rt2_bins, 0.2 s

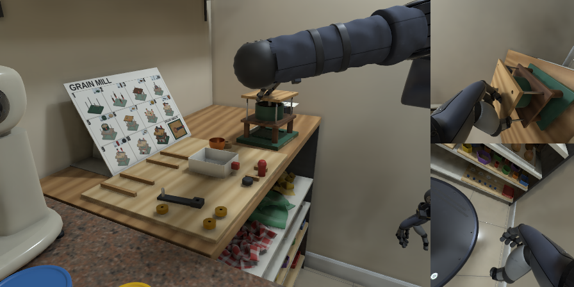R 96 -290 488, -37 0 -93, 93 0 -37, 60, tips 15 9 125, 21 84 126, 4 85 125, -12 85 122, -28 87 109. L 550 132 1080, 56 4 -83, -16 99 -5, 19, tips 16 -24 124, 14 -72 125, 6 -45 63, -10 -43 56, -22 -42 51. Camera -155 956 1308, 71 -61 -35, -65 -76 -1

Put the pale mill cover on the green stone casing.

0 128 128 128 128 128 128 95 128 128 128 128 128 128 128 128 128 128 128 128 128 128 128 128 128 126 127 127 129 244 128 128 128 128 128 128 128 128 128 128 128 128 128 128 128
